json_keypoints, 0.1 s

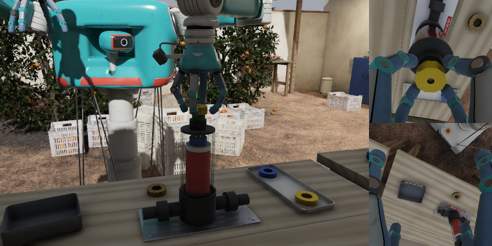R 351 -114 427, -1 0 -100, 0 100 0, 126, tips 0 -73 123, 72 0 123, 0 72 123, -72 0 123. L 548 316 259, -1 0 -100, -21 -98 1, 45, tips 0 29 123, 30 0 123, 0 -29 123, -29 0 123. Base. Camera 1150 318 386, -97 -5 -26, -5 100 0
{"right": {"points": [352.3, -114.3, 546.6, 351.1, -187.3, 426.6, 351.2, -41.2, 426.7], "thumb": [0.0, -72.5, 123.2], "index": [72.4, 0.0, 123.3], "middle": [0.0, 72.4, 123.3], "ring": [-72.4, 0.0, 123.3]}, "left": {"points": [549.2, 316.0, 379.1, 541.1, 283.8, 259.3, 554.7, 347.3, 258.9], "thumb": [0.0, 29.2, 123.0], "index": [29.7, 0.0, 122.9], "middle": [0.0, -29.1, 122.6], "ring": [-29.2, 0.0, 122.7]}, "base": [0.0, 0.0, 0.000]}

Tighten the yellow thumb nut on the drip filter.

{"right": {"points": [352.5, -114.4, 546.6, 351.3, -187.4, 426.6, 351.3, -41.3, 426.7]}, "left": {"points": [549.0, 316.5, 379.5, 557.1, 284.2, 259.7, 538.7, 346.7, 259.3], "thumb": [0.0, 29.4, 123.1], "index": [29.2, 0.0, 123.0], "middle": [0.0, -29.2, 122.6], "ring": [-29.3, 0.0, 122.7]}, "base": [0.2, 0.0, 0.000]}
